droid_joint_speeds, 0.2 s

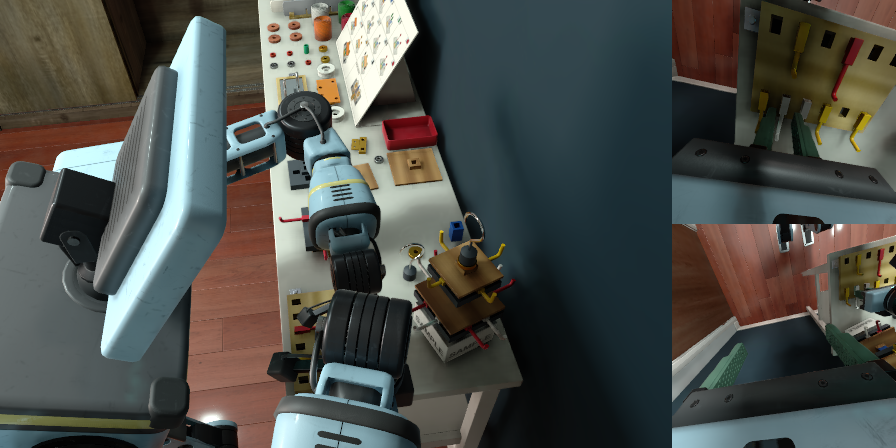R joints 154 44 -95 112 -55 100 -110, 388 -189 1182, 0 0 -100, 0 100 0, 110. L joints 118 27 -101 114 90 -80 87, 414 73 914, 0 0 -100, 1 100 0, 23. Torso joints 426. Base. Camera 342 -451 1837, 6 66 -75, 99 -13 -3

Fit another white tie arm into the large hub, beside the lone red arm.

[0.00, 0.00, 0.00, -0.01, 0.00, 0.00, 0.00, 0.00, -0.12, -0.01, -0.07, -0.03, -0.14, 0.07, 0.01, 0.79, 0.000, 0.000, 0.000, 0.00]
